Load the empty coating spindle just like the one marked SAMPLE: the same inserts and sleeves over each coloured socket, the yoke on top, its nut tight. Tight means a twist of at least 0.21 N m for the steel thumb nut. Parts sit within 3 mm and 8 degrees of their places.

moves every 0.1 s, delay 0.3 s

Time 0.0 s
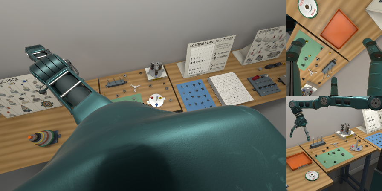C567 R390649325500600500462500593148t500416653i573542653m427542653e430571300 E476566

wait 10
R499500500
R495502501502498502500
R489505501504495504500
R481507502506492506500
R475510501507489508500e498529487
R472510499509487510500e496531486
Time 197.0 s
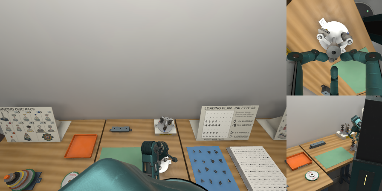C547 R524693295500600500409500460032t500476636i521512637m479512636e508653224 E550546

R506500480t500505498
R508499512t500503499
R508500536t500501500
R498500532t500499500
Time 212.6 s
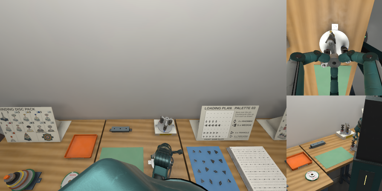C547 R530694292500600500451500413024t500480635i517510636m482511636e502651215 E550546

R500499500500524500500t500513491i482489485m519489485
R500500500500524500500
R500499500500525500500
R500499500500524500500
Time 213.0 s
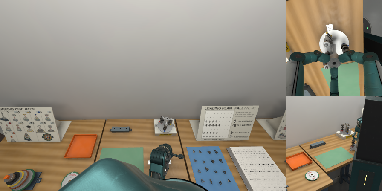C547 R530694292500600500427500432024t500480635i517510636m482510636e504651216 E550546

R500499500500519500500
R500499501500513500500
R500500500500499500500
hold
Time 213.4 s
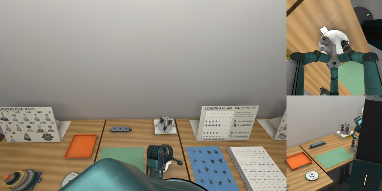C547 R530694292500600500408500460024t500480635i517510636m482511636e507652221 E550546

hold
hold
hold
R500500500500504500500
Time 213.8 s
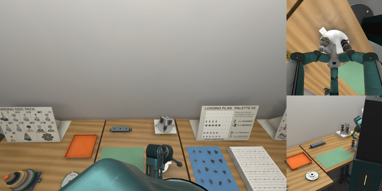C547 R530694292500600501407500464024t500480635i517510636m482511636e507652221 E550546

R500500500500508500500
hold
hold
hold
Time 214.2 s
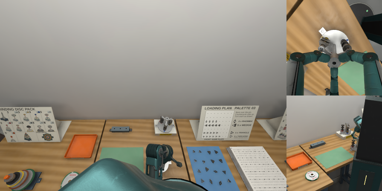C547 R530694292500600500406500467024t500480635i517510636m482511636e507652222 E550546

Rt500507496i490494494m511494494
Rt500499500i499500500m501500500
Ri501500500m499500500
Rt500498500i501501500m499501500
Rt500498500i502501500m498501500
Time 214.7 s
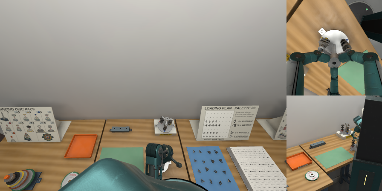C547 R530694292500600500405500469024t500480636i517510636m482511636e507652222 E550546

Rt500498500i502501500m498501500
Rt500498500i502501500m498501500
Ri502501500
hold
hold
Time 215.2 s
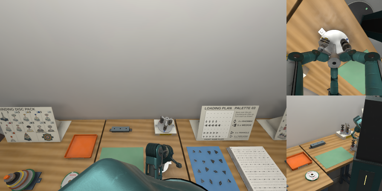C547 R530694292500600500404500471031t500476636i520512637m479512636e507652223 E550546

Rt500499501
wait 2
R500489500t500495500i505503500m496503500
R499477501500498500500
R494465506500495500500
R488459511500492500500
R483464516499492500500
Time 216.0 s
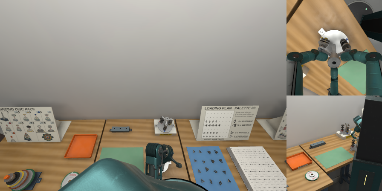C547 R530692292500600500404500471036t500474637i523513637m477513637e507653223 E550546

R482476518499493500500
R488489513499495501500
R496497505500498501500
hold
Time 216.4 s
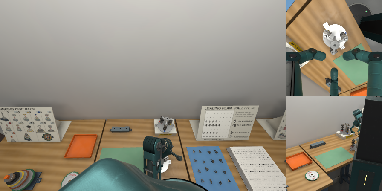C547 R525677296501600501408501462044t500470637i526515637m474515637e508653233 E550546

hold
hold
hold
hold
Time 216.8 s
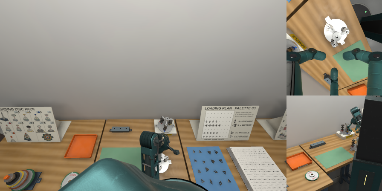C547 R522674299500600500409500458044t500470637i527515637m474515637e508653237 E550546

R500500501
hold
R500500500
hold
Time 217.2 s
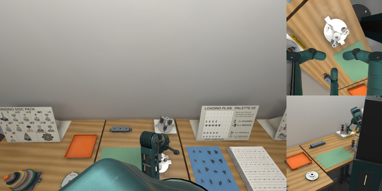C547 R522674299500600500409500458044t500470637i527515637m474515637e508653237 E550546

hold
hold
hold
hold
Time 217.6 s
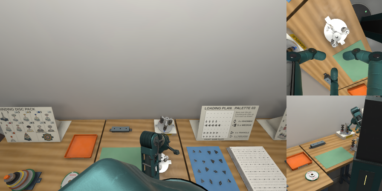C547 R522674299500600500409500458044t500470637i527515637m474515637e508653237 E550546

hold
hold
hold
hold
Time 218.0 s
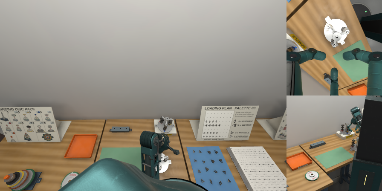C547 R522674299500600500409500458044t500470637i527515637m474515637e508653237 E550546

hold
hold
hold
hold
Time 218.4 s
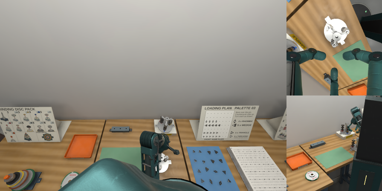C547 R522674299500600500409500458044t500470637i527515637m474515637e508653237 E550546

done
